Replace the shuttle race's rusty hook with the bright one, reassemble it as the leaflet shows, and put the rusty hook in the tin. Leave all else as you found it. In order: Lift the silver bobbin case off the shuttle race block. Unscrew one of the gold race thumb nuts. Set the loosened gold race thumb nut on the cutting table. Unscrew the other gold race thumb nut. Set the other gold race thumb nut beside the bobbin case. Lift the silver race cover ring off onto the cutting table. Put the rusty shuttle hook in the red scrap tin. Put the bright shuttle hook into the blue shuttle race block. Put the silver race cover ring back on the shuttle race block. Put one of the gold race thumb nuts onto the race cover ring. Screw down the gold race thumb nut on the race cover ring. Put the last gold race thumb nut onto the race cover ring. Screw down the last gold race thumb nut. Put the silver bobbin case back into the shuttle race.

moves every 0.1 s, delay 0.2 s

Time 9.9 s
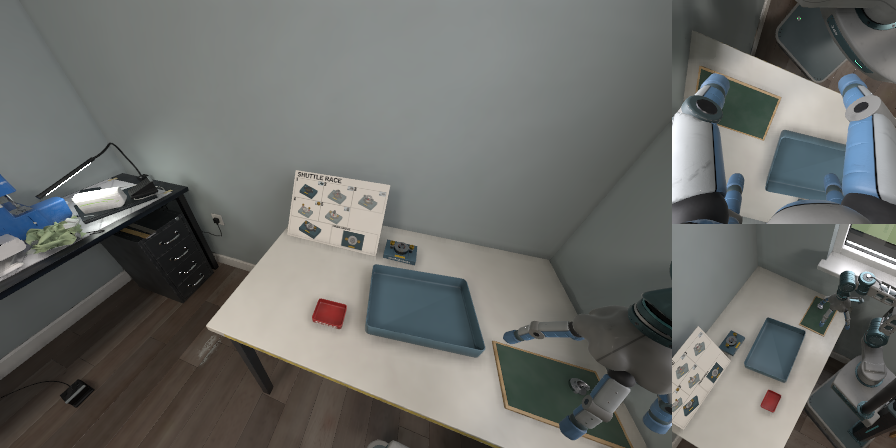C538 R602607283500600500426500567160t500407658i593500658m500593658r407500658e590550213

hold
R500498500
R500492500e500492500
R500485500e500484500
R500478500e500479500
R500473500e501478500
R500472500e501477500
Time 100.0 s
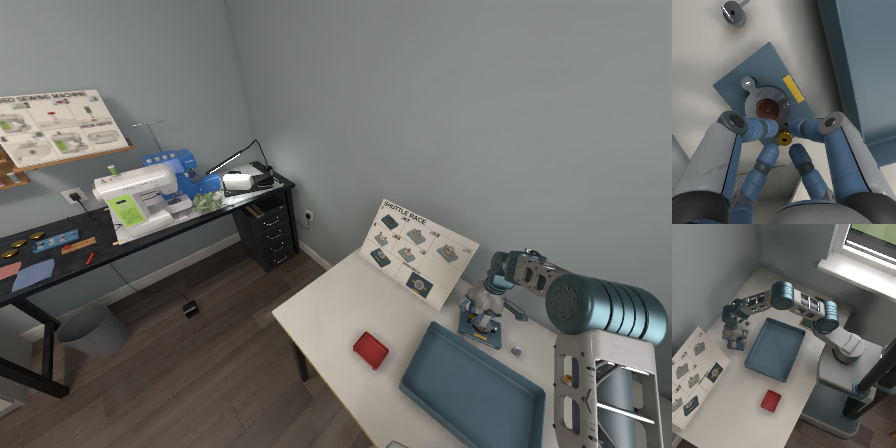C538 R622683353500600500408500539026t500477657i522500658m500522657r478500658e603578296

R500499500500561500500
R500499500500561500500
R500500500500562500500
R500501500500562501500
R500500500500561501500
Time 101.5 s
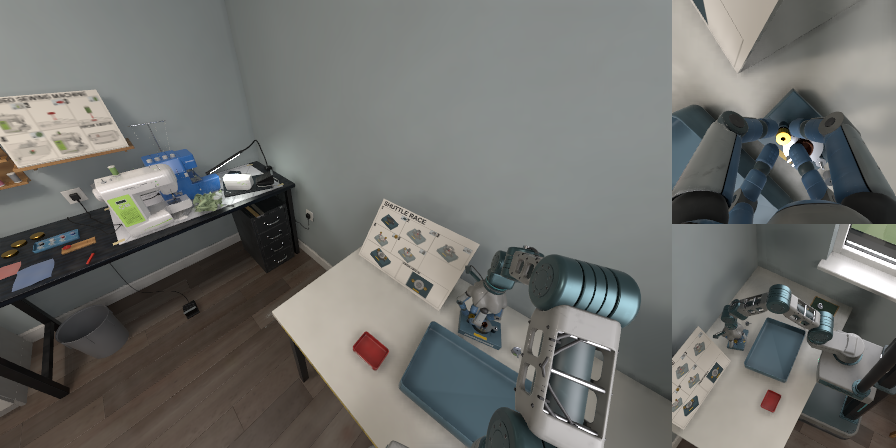C538 R622683353500600500581500441026t500477657i522500658m500522657r478500658e597574302

R499502500500558500500t500504500i495500500m500496500r505500500
R499501500500536500500
R501500499500514500500t500504500i494500500m500496500r505500500
Rt500504500i494500500m500495500r506500500
Rt500504501i494500500r501500500
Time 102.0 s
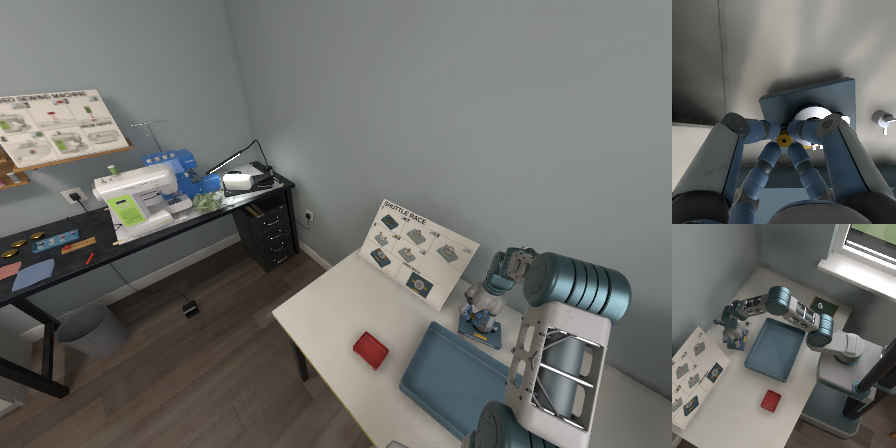C538 R622684353500600500506500400020t500480657i519500658m500519657r481500658e595574303

Rt500504500i499500499m500495500
Rt500502499i495500497m500497498r506500497
Rt500505496i488500493m500490494r514500493
R500501500500495500500t500507495i485500492m500487493r517500492
R500500500500475500500i486500493m500488494r515500493
R500499500500453499500i486500493
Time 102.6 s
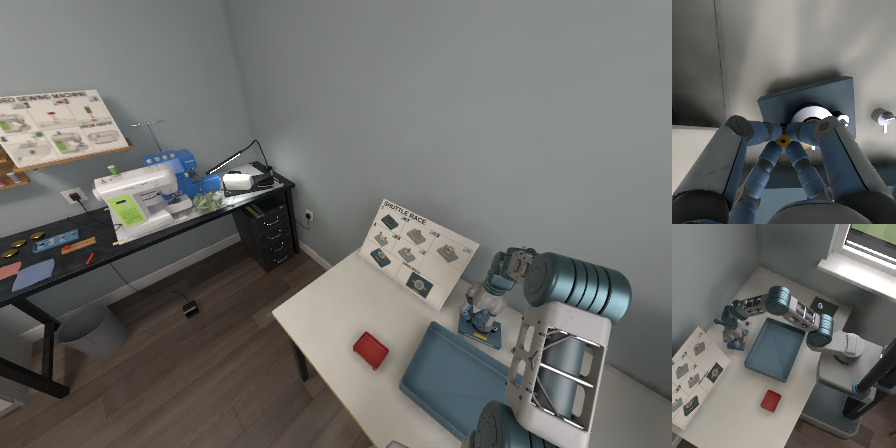C538 R622684353500600500505500400014t500483657i516500658m500516657r483500658e595574303

R500499500500441500500t500508496i485500492m500488493r515500492
R500499500500438500500t500509496i483500491m500486492r517500491
R500499500500438500500t500510495i481500490m500484491r519500490
R500499500500439500500
R500499499500439500500
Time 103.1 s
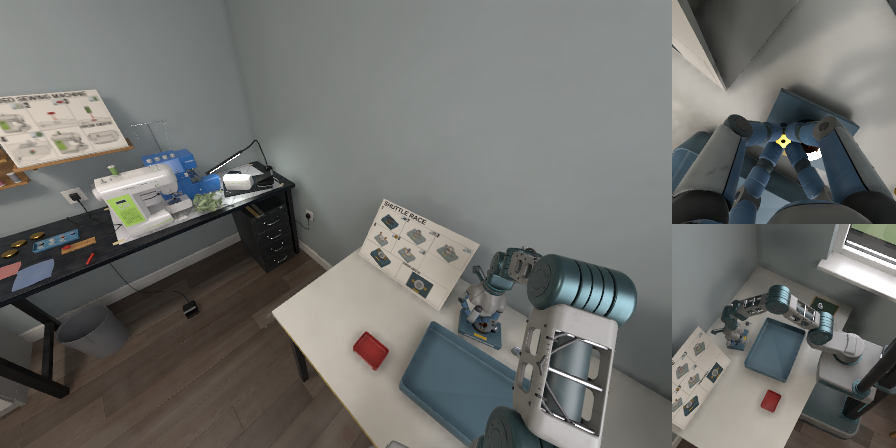C538 R622684353500600500575500434012t500484656i515500657m500515656r484500658e597574302

R500499499500438500500
R500499499500438500500
R500499499500439500500
R500499499500439500500
R501499499499439500500
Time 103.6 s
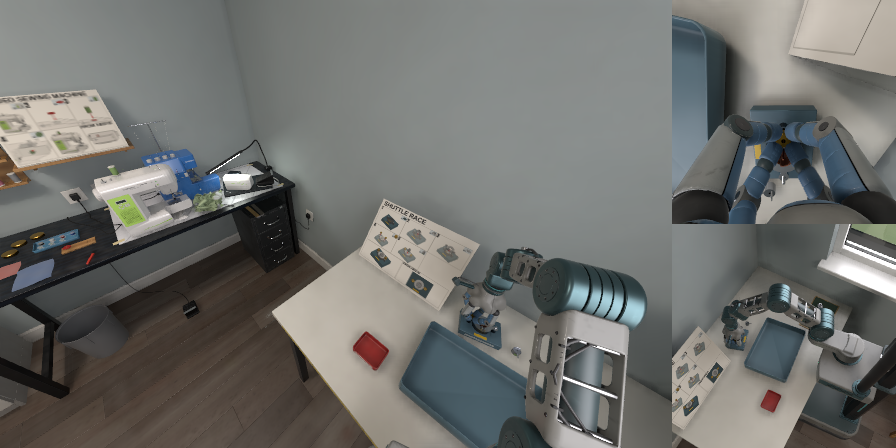C538 R622684353500600500592500540012t500484656i515500658m500515656r484500658e599575301

R501499499499438500500e506505494
R501498499500438500500
R501498499500439500500
R501499500500439500500
R501498500500439500500
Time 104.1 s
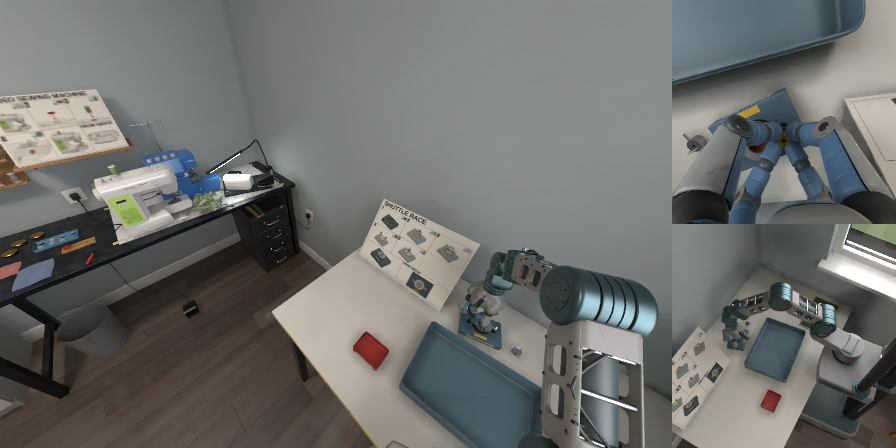C538 R622684353500600500504500600012t500484656i515500658m500515657r484500658e601576298

R501498500500439500500
R501498500500439500500
R501500500500438500500
R500500500500438500500
R500500500500439500500
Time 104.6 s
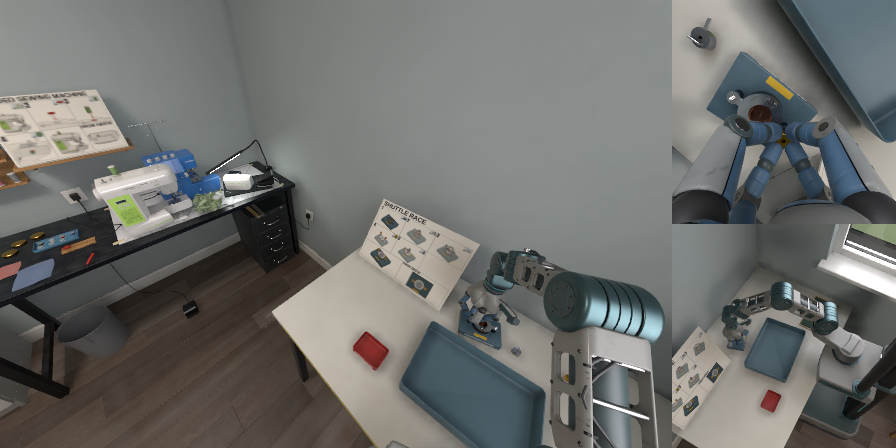C538 R622683353500600500412500547012t500484656i515500658m500515657r484500658e603578297

R501499500501439500500
R500499500501442500500
R500500500500463499500
R500500500500486499500
hold
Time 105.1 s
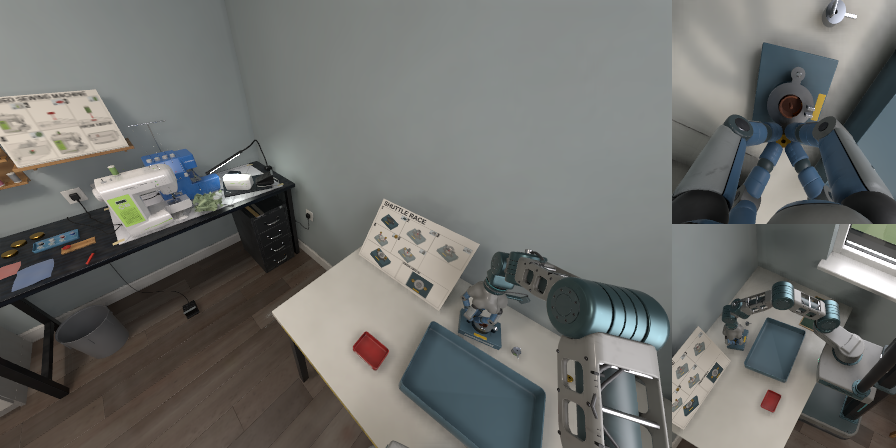C538 R622683353499600500418500443012t500484656i515500658m500515657r484500658e604579295

hold
hold
R500499500
R500497500
R500494500
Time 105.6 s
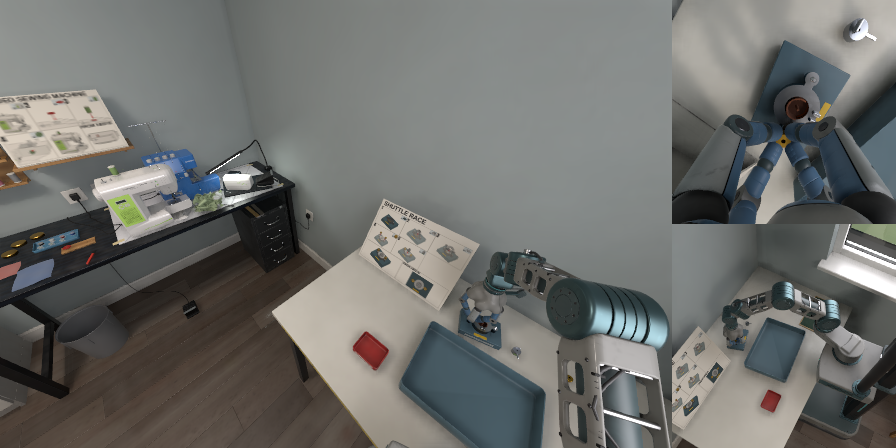C538 R622683353500600500426500433012t500484656i515500658m500515657r484500658e603579295

R501491499
R505488496500501500500
R510487492500502500500
R518490485500504501500
R525494478500505501500
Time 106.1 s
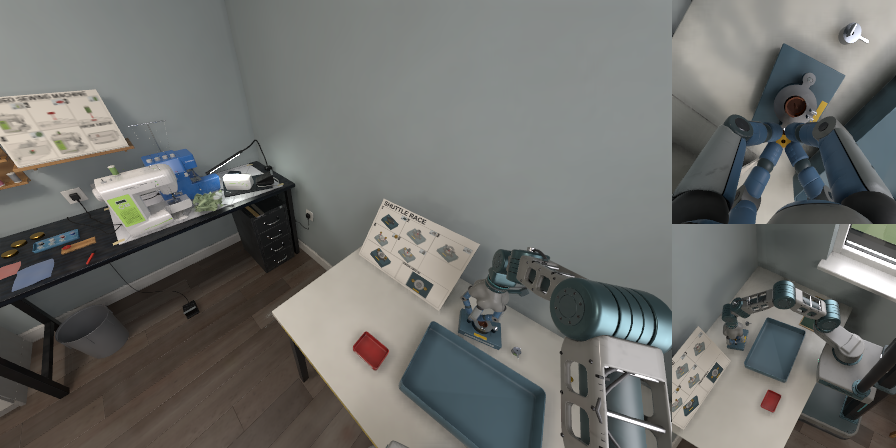C538 R623680353500600500425500433012t500484656i515500658m500515657r484500658e603577293

R533499472500507500500
R537502469500507500500
R538506468499508500500
R538510468499508500500
R538514469500508500500
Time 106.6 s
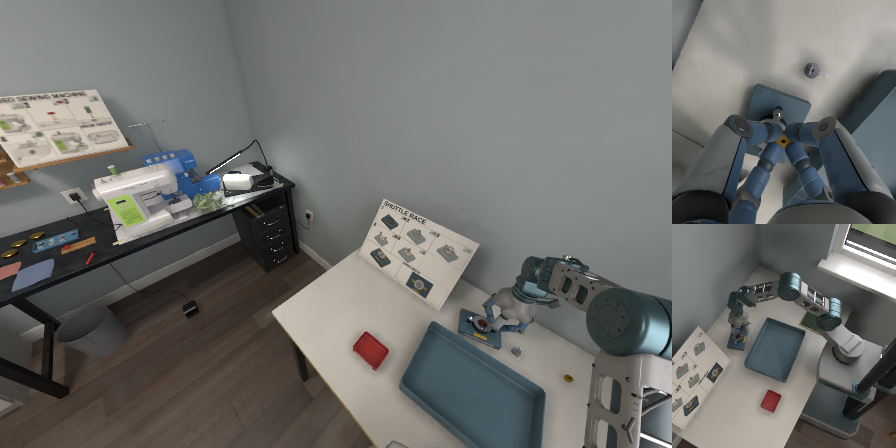C538 R637677341500600500419500441012t500484656i515500658m500515657r484500658e611574285

R537516469500507500500
R534519471500507500500i480499489r519499489
R528521475500506500500
R522522482500504499500
R514521488500503499500
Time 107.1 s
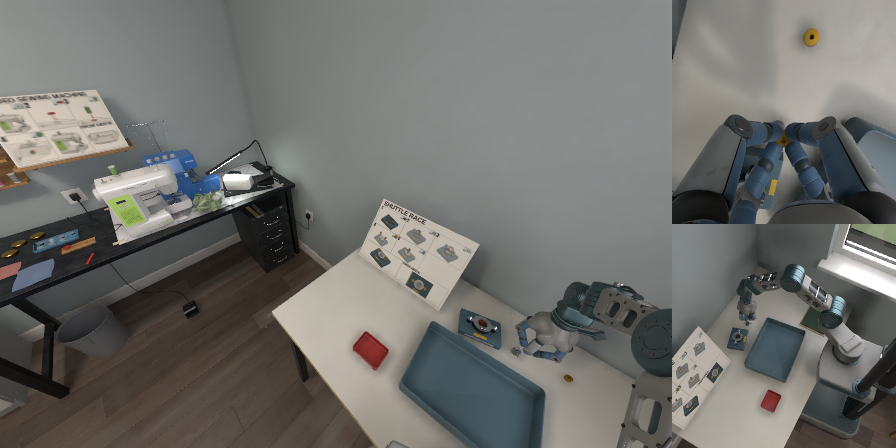C538 R656685325499600500412499453012t500484656i515500658m500515657r484500658e622577278

R507517494e507512496
R503512498e504509498
R501507499
R500504501
R499502501
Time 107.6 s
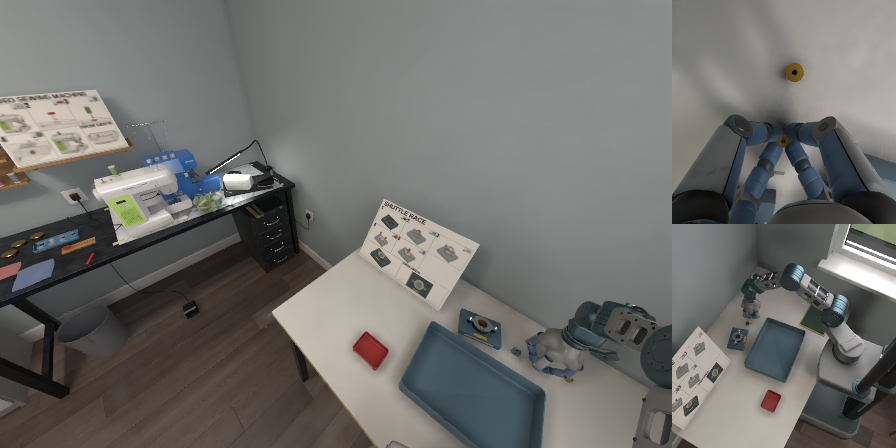C538 R663695319500600500410500457012t500484656i515500657m500515657r484500658e628584276

hold
hold
hold
Rt500505498i490500495m500492496r510500495
Rt500499500i499500500m500499500r500500501
Rt500498500i502500500m500502500r498500500
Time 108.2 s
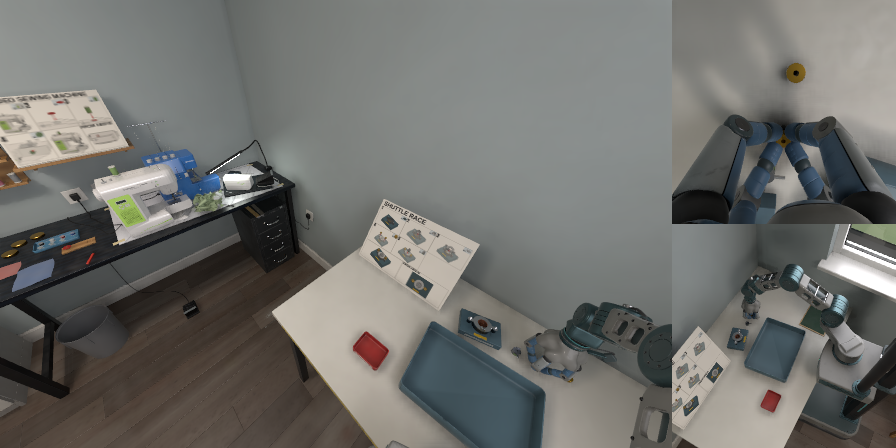C538 R663696319500600500410500457012t500484656i515500657m500515657r484500658e628584276

Rt500496500i504500500m500504500r496500500
Ri504500499m500504499
hold
Ri504500500m500502500r497500500
Rt500499501m500502501
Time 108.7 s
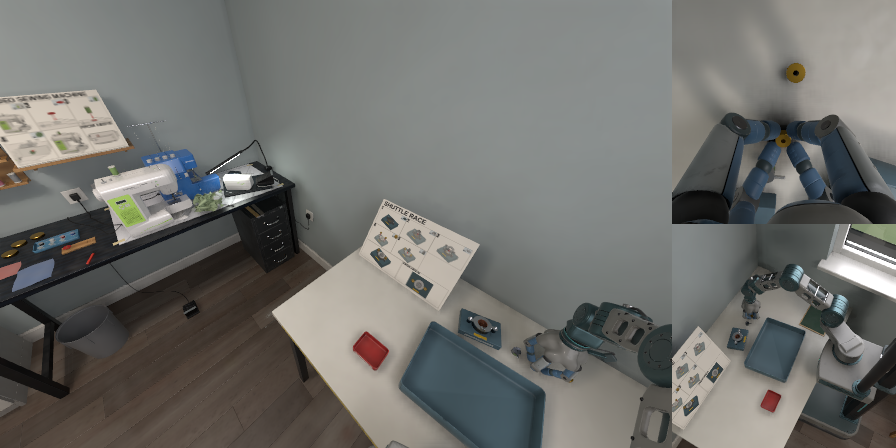C538 R663696319500600500410500457019t500480657i519500658m500519657r480500658e628584276

Rt500498501m500502501
hold
hold
R500498500
R500496500
R500492500
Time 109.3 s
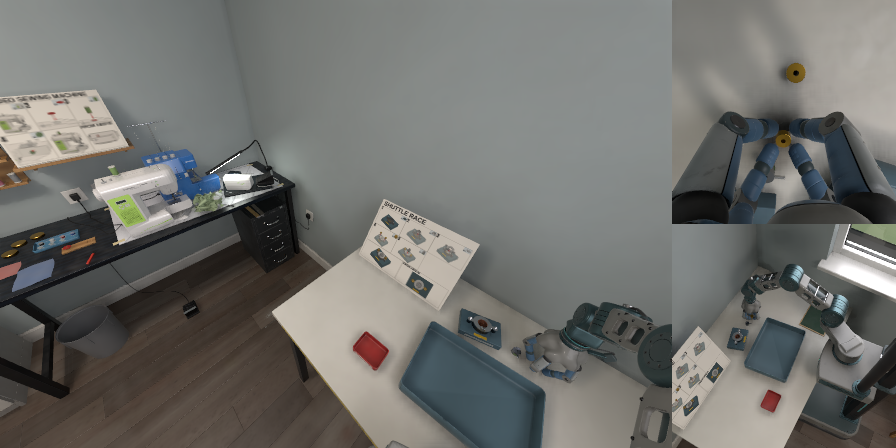C538 R663696319500600500410500457025t500478658i522500658m500522657r477500658e628584276

R500488500t500494500i506500500m500506500r495500499
R499483501t500483500i517500500m500518500r483500499
R496480503t500480500i520500500m500521500r480500500
R488478510500502500500
R480479519500503500500r491500500
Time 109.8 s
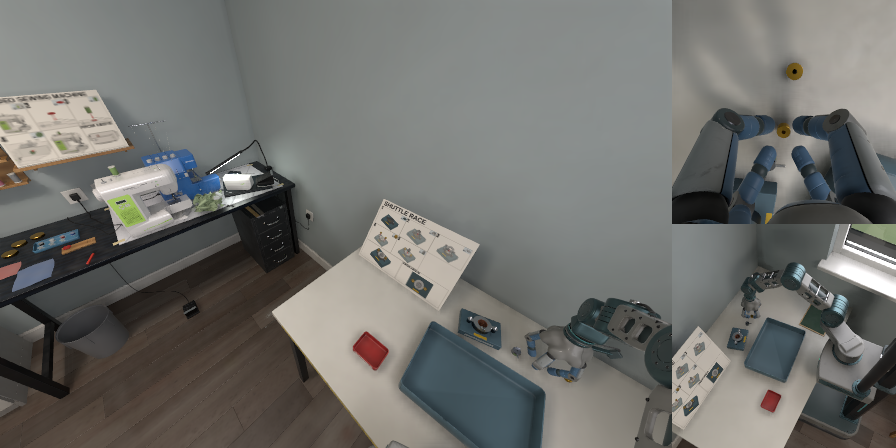C538 R663690319500600500410500457044t500468658i531500658m500531657r469500657e627581275

R471482527500504501500
R467485531500505501500
R464488533500506500500
R462492534500505500500
R464496533500505500500
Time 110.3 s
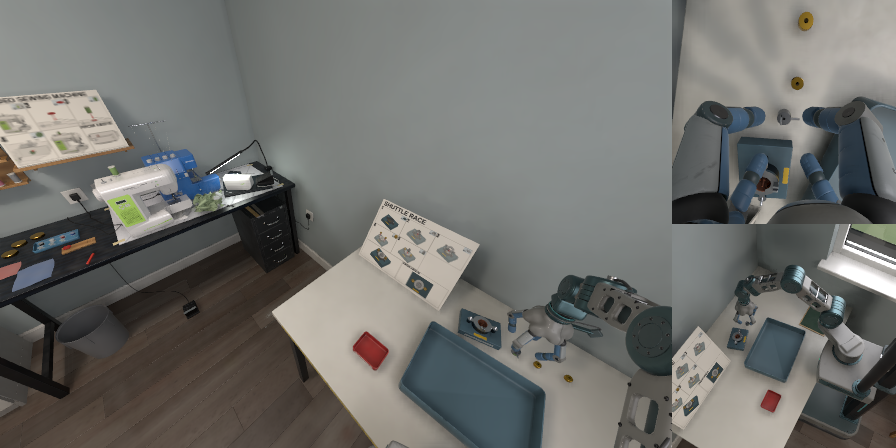C538 R649680331500600500407500464068t500457658i543500658m500543657r457500658e619576279

R468500530500505500500
R474504524500504500500
R480506518500503500500
R488508511
R495507506
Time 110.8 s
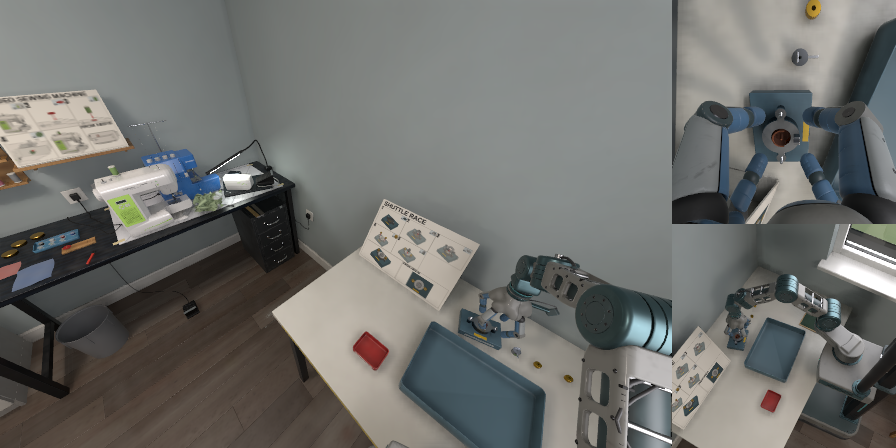C538 R633680346500600500404500472068t500457658i543500658m500544657r457500658e609576289

R498505502
hold
hold
hold
R501501499
R501503499500499500500
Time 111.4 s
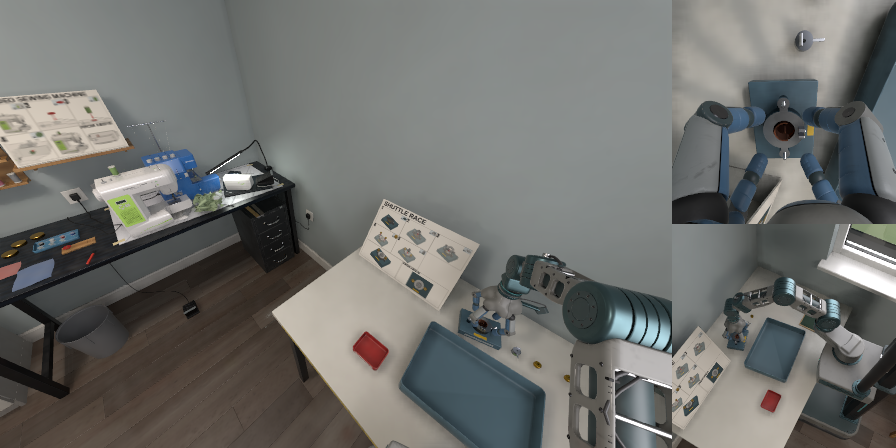C538 R630682349500600500404500473068t500457658i543500658m500544657r457500658e607578292

R500507500
R500510500500499500500
R500511500
R500510500
R500508500
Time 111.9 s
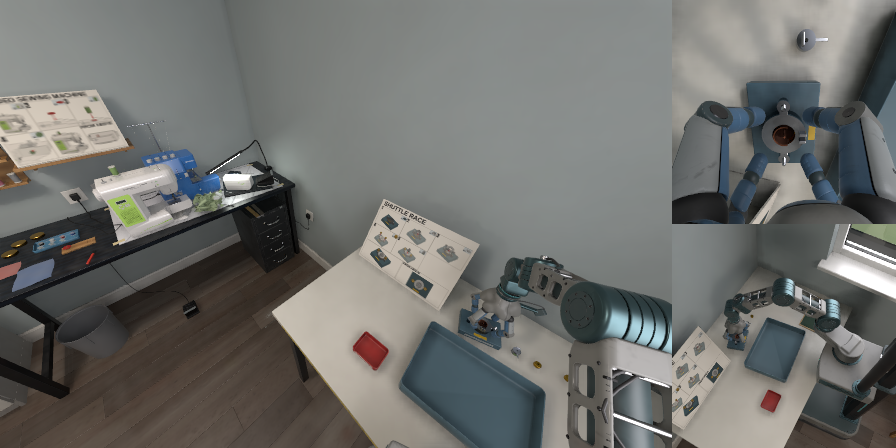C538 R630685349500600500404500471068t500457658i543500658m500544657r457500658e608580293

R500505500
hold
hold
Rt500505500i494500500m500495500r505500500
hold
Rt500505500r505500500
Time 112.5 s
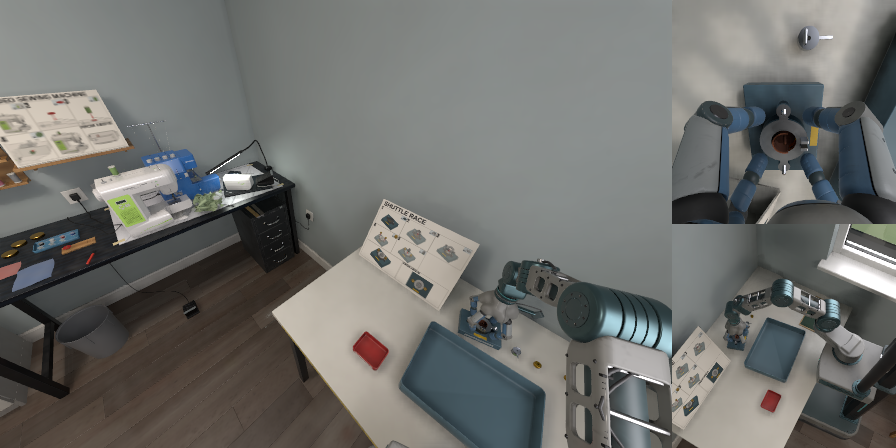C538 R630688349500600500404500471068t500457658i543500658m500544657r457500658e608581294

Rt500505500i494500500m500495500r505500500
Rt500505500i494500500m500495500r505500500
Rt500505500i494500500r501500500
Rt500503499i495500498m500497499r504500498
Rt500506497i490500496m500490497r511500496
Rt500510496i484500494m500484495r517500494
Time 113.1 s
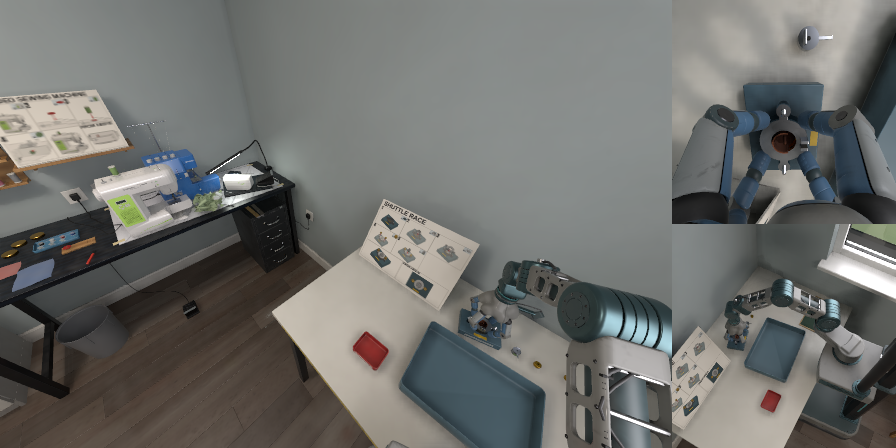C538 R631688349500600500404500471055t500464658i536500659m500538658r462500658e608581294

Rm500484494r517500494
R500500500i484500494
hold
Rr516500495
hold
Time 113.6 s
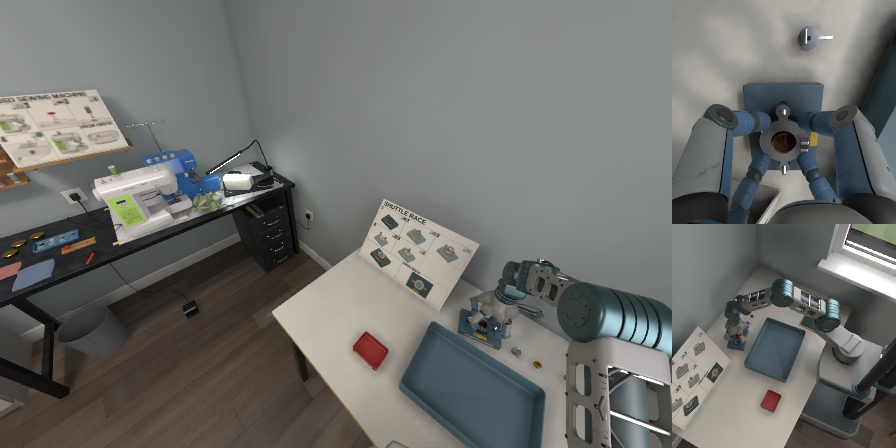C538 R630688349500600500404500471052t500465657i535500657m500537657r463500657e608581294

hold
R500498500
R500496500
R500493500
R500490500
R500486500
R502483498
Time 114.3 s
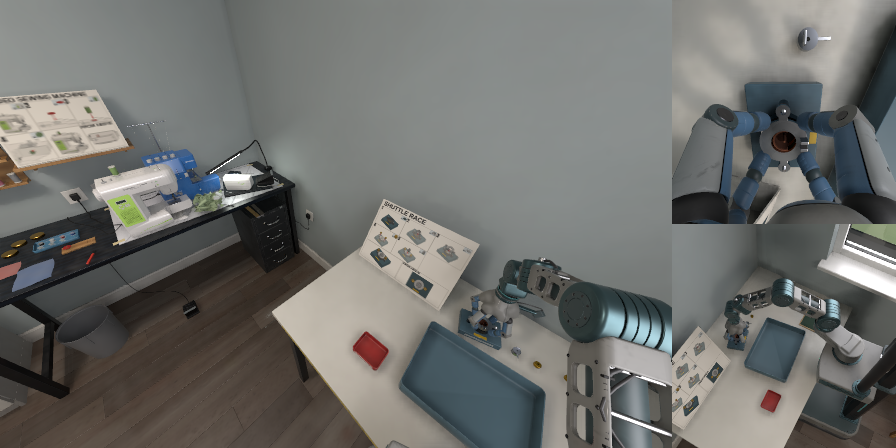C538 R630687349500600500404500471052t500465657i534500657m500537657r463500657e608581294

R509483492
R518484485
R528489477
R535494471
R539499467499501501500
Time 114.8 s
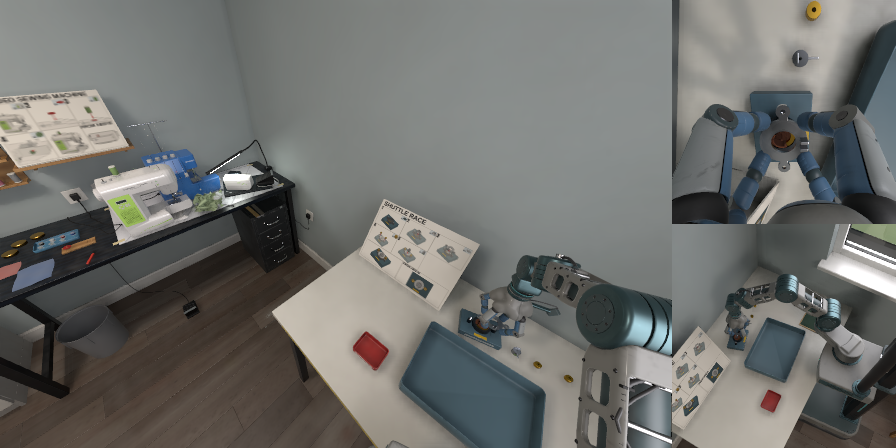C538 R636678345500600500404501471052t500465657i534500657m500537657r463500657e609576289

R541502466
R541506465499501500500
R541509465
R538511468
R535514472500501499500
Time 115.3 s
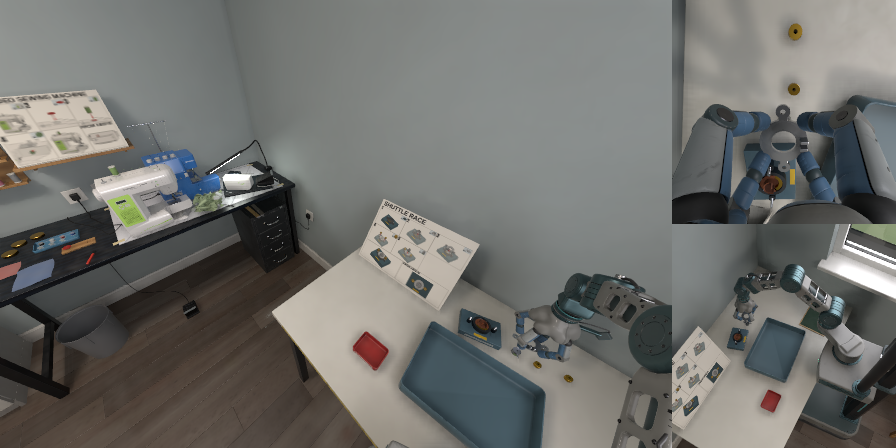C538 R656679327500600499404499472052t500465657i534500657m500537657r463500657e620575279

R527515478i485501494m499485495r516501495
R520516483i485501494m499485495r516501495
R511513491i485501495m499485495r516501495
R505509495i485501495m499484495r517501495
R501504499i485501495m498484495r517501495
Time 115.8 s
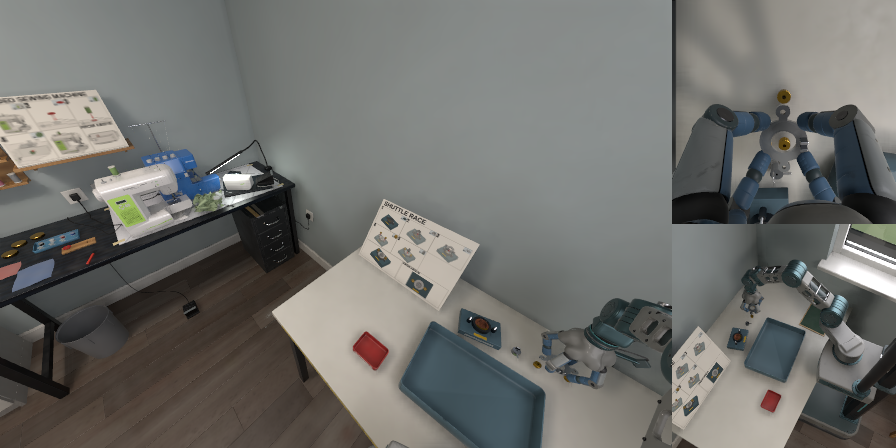C538 R671687315500600499404500473052t500465657i534500657m500537657r463500657e629580273

Ri485501495m498484495r517501495
R500500500i485501494m498484494r516501494
Ri485501494m498484494r516501494
Ri485501494m498484494r516501494
Ri485501495m498484495r516501495
Ri485501495m498485495r516501495
Ri485501495m498485495r516501495
R501499500i485501495m498484495r516501495
R502499499501500500500i485501495m498484495r516501495
R502500499i485501495m498484495r516501495
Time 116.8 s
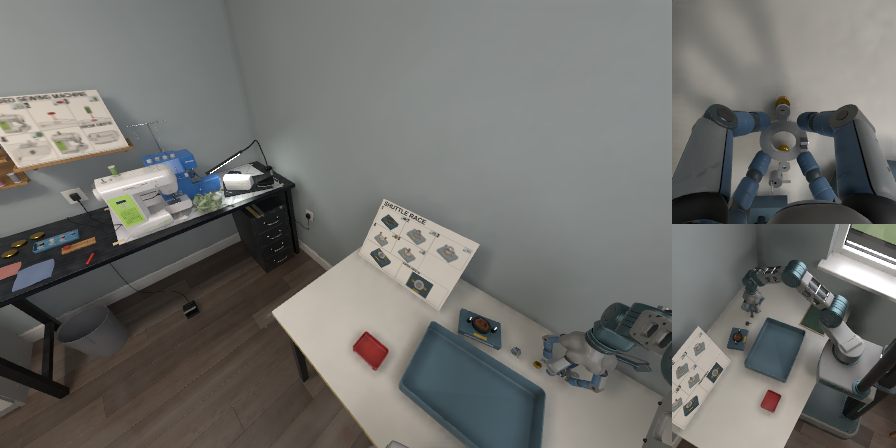C538 R672689314500600499404500473052t500465657i534500657m500537657r463500657e631582273

Ri485501495m498484495r516501495
R501500499i485501495m498484495r516501495
Ri485501495m498484495r516501495
Ri485501495m498484495r517501495
Ri485501495m498484495r517501495
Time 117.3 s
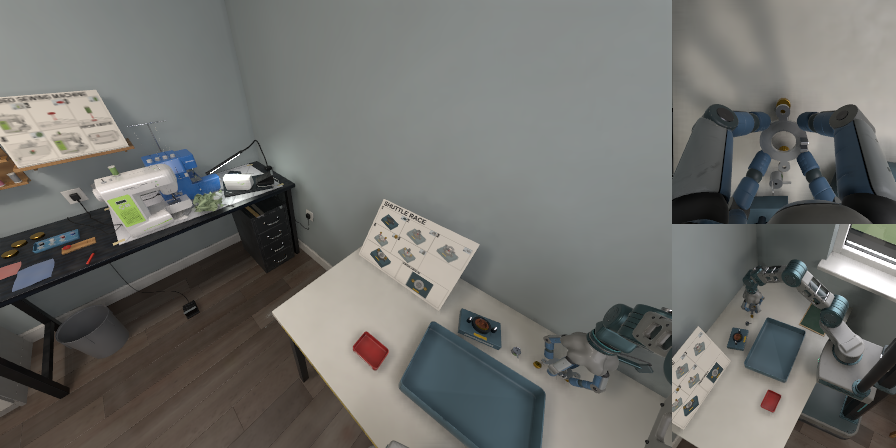C538 R673689314500600500404500473052t500465657i534500657m500537657r463500657e631582272

Ri485501495m498484494r517501494
Ri485501495m498484494r517501494
Ri485501495m498484494r517501494
R500501500i485501495m498484494r516501494
R500503500i485501495m498484494r516501494
R500506501i485501495m498484495r516501495
R499509501i485501495m498484495r516501495
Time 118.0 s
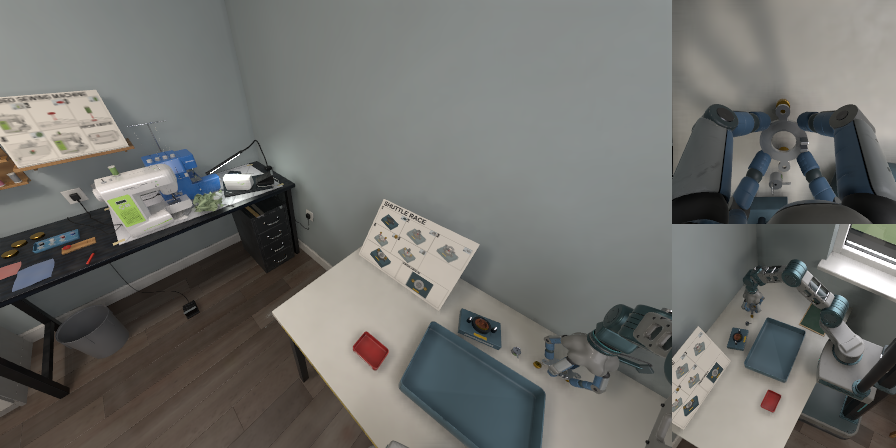C538 R673689314500600500404500473052t500465657i535500657m500537657r463500657e631582272

R499510500i485501495m498484495r516501495
R500510499i485501495m498484494r517501494
R500507500i485501495m498484494r517501494
R500504500i485501495m498484494r517501494
R500502500i485501495m498484494r516501494
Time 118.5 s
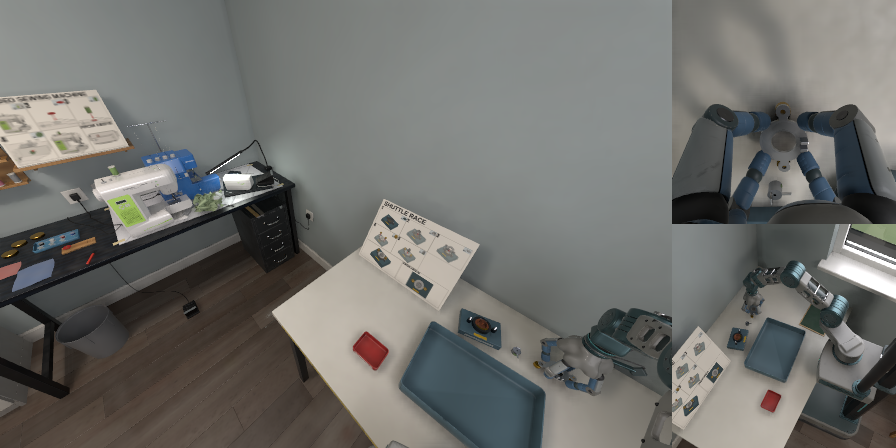C538 R673694314500600500404500473052t500465657i535500657m500537657r463500657e632584273

Ri485501495m497484494r516501494
Rt500508497i486502495m497484494r516502494
Ri486502495m497484495r516502495
Ri486502495m497484495r516502495
Rt500504499i493501498m499492498r508501498
Rt500500501i499500500m500500499r500500499
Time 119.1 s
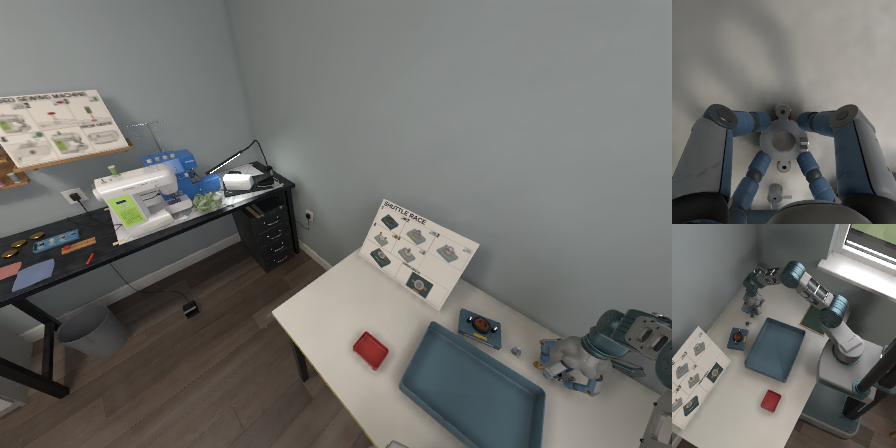C538 R673695314500600500404500473052t500465657i535500657m500537657r463500657e632585274

Rt500498500i502500500m500502500r498500500
Rt500496500i504500500m500504500r496500500
Rt500496500i505500500m500504500r496500500
hold
Rt500497500i504500500m500501500r499500500
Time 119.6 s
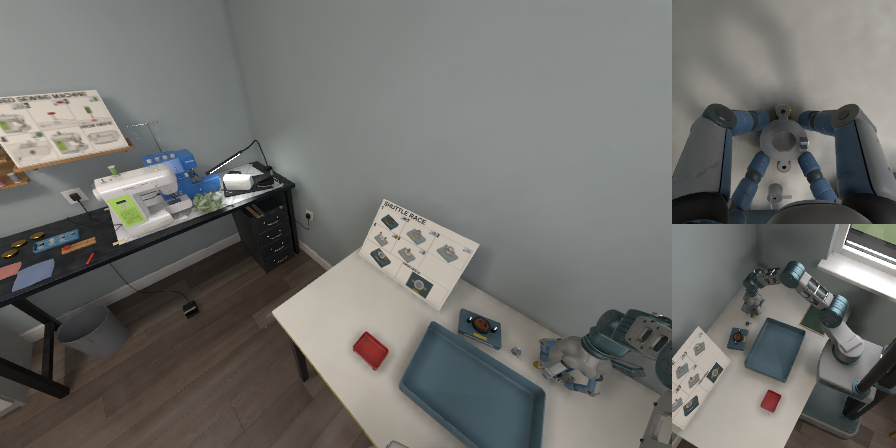C538 R673695314500600500404500473057t500463657i537500657m500539657r461500657e632585274

Rm500501500
Rt500498500
hold
Rr499500500
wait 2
R500498500
R500495500
R500491500
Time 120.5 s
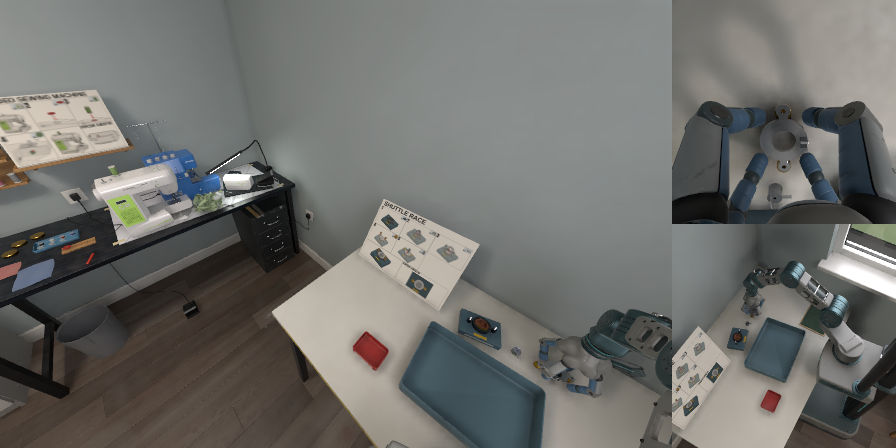C538 R673695314500600500404500473065t500458657i542500658m500542657r457500657e632585274

R500487500
R500483500
R500480500
R500481500
R500484500
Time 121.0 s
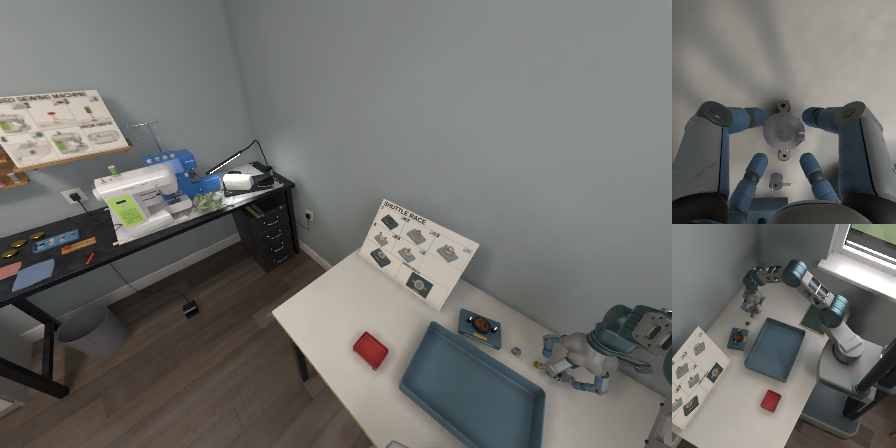C538 R673688314501600500404501473065t500458657i542500658m500542657r457500657e631582272

R500489500500500501500
R500493500
hold
hold
hold
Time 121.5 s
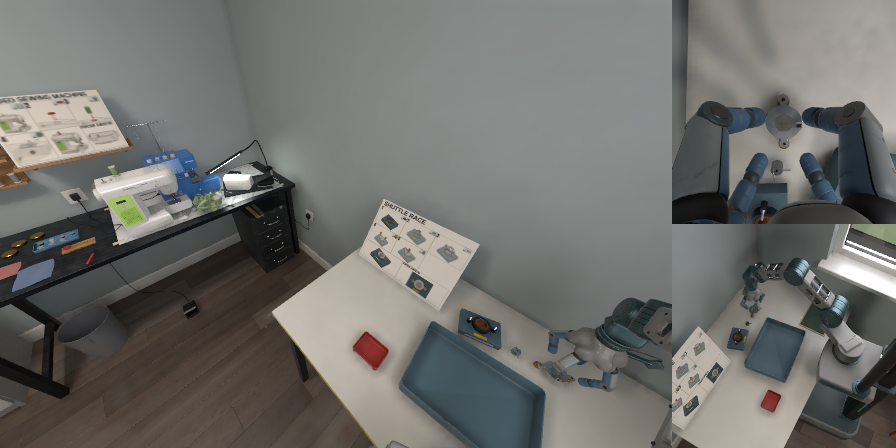C538 R673682314500600500404500473065t500458657i542500658m500542657r457500657e630578270

Rt500499500i501500500
Rt500492502i513500503m500508502r488500503
Rt500477505i538500503m500524505r465500504
Rt500464503i557500496m500538503r435500491
Rt500458498i565500482m500539500r437500484
Ri543500484m500532496r450500478
Rt500483496i524500486r478500487
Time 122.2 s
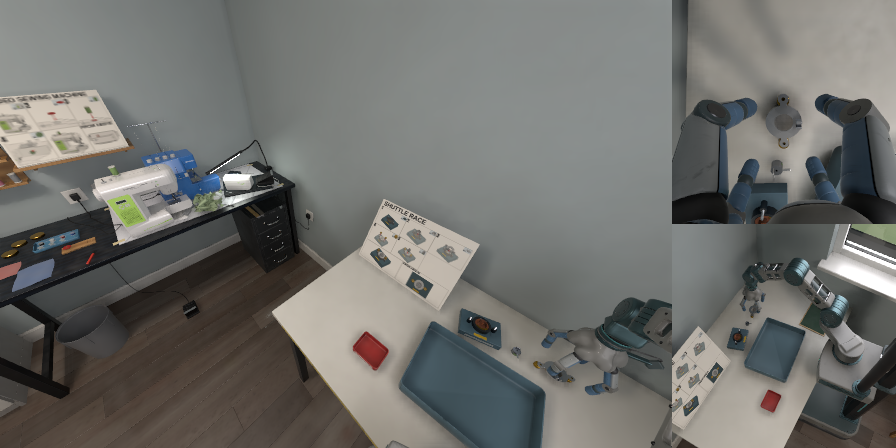C538 R673682314500600500404500473105t500437662i573500662m500561662r428500661e630578270

Ri514500490r490500493
Rr494500495
R500499500t500506500i507500494m500495500r494500495
R499496501500501500500t500512500m500489500
R498493502500504500500t500512500m500489500r498500498
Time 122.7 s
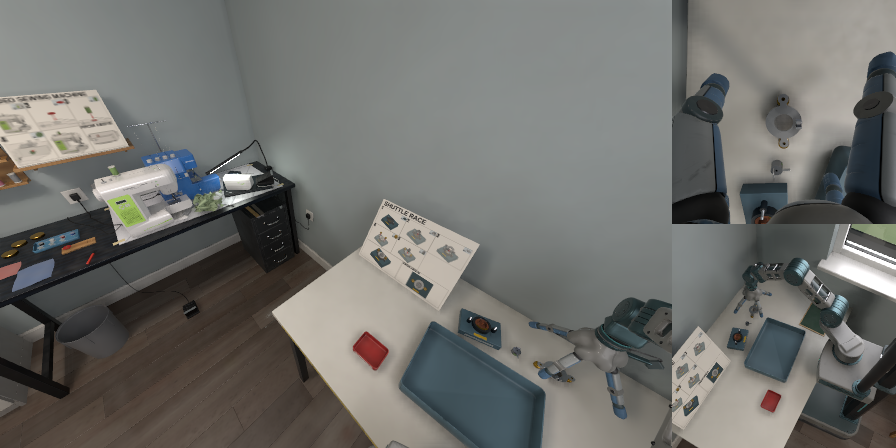C538 R673682314500600500404500473160t500406658i620500642m500593658r380500641e630578270

R494491505500509500500t500511499m500490499e495497498
R490489509501515500500t500511499m500490499
R485489514501522500500t500511500m500490500
R480490518501528500500t500513500m500489500
R477492521501533500500t500513500m500488500
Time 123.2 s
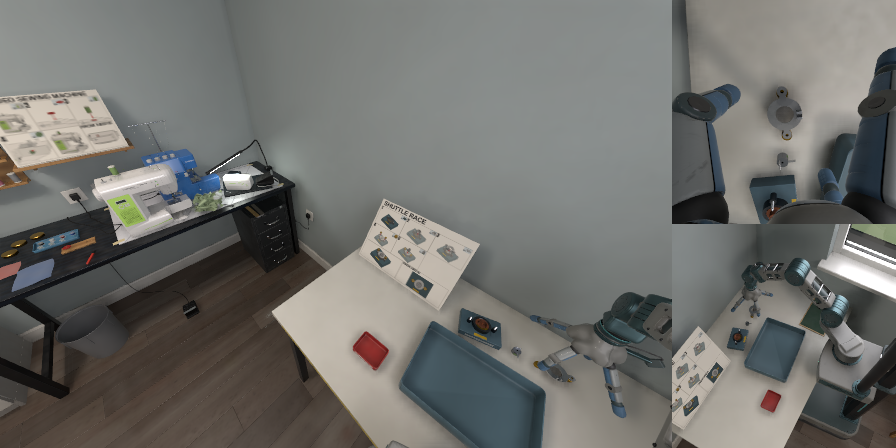C538 R670678316500600501401500486136t500423657i624500638m500578658r376500638e628576270

R475494521501536500500t500512500m500489500
R474495522502537501500t500512500m500489500
R474497523502538501500t500512500m500489500
R475498523502538501500t500512500m500488500
R474499523502538502500t500512492m500488500
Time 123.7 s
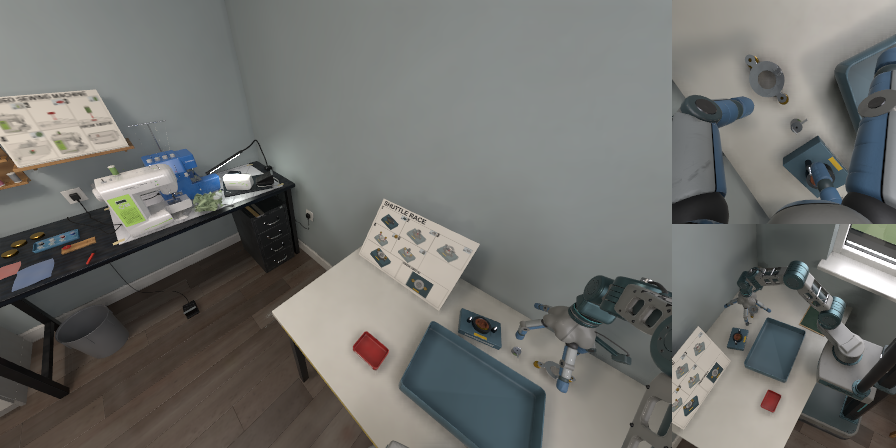C538 R658674326501600503411500545102t500442657i624500638m500563658r376500638e620572275

R474500523502538502500t500512483m500488497
R475501522502538502500t500513474m500488487
R474503522502537502500t500512478m500488480
R474505523503537502500t500511486m500487473
R476507521502535502500t500510494m500489479
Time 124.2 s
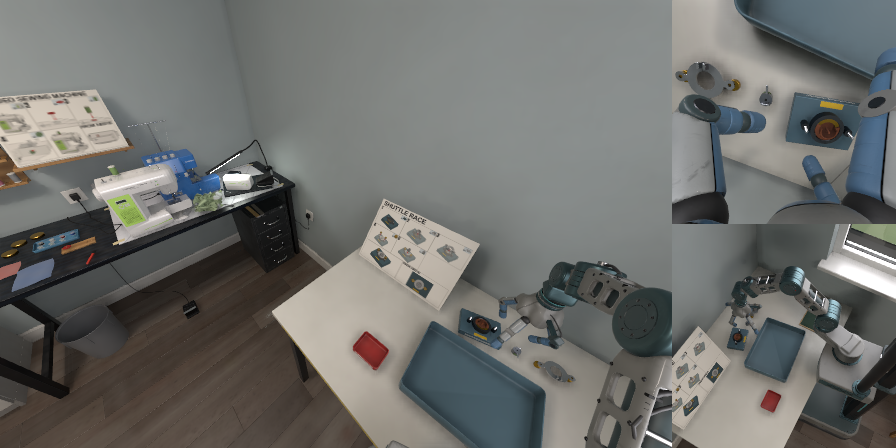C538 R645674338502600505461496592064t500462642i624500638m500545655r376500638e612570283

R479508519502531502500m500489487
R483509515502525502500t500505499m500490495
R487510511502519501500t500501500m500498498
R492510506501512501500t500502499i499500500m500497498r501500501
R496508503t500501500i500500499m500497500r499500500
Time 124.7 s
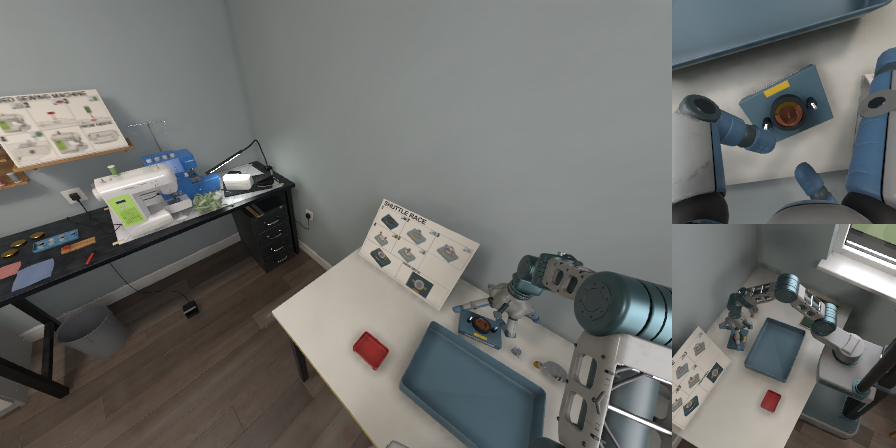C538 R633677349502600508519492598033t500476627i624500638m500528628r376500638e605571291

R500504501500501500500t500502499i499500501m500496499r501500501
Rt500503498i496500503m500494497r504500504
R500500500t500500501i501500500m500498501r500500501
Rr499500499
Rm500501502
